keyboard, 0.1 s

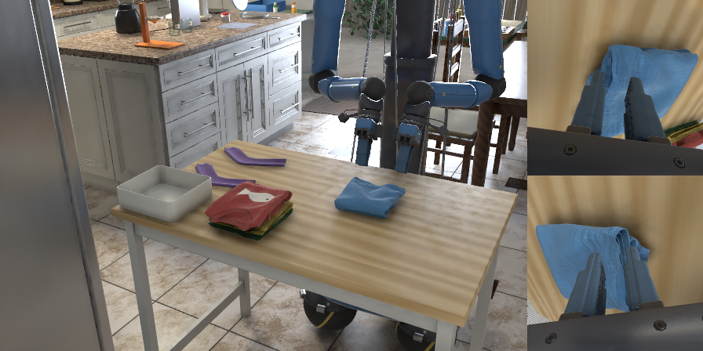R 274 645 1512, -19 87 -45, 41 49 77, 24. L 379 645 1452, -27 87 -41, -41 -48 -77, 24. Base. Camera 1505, -1 41 91, 100 3 0

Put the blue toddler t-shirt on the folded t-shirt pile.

-
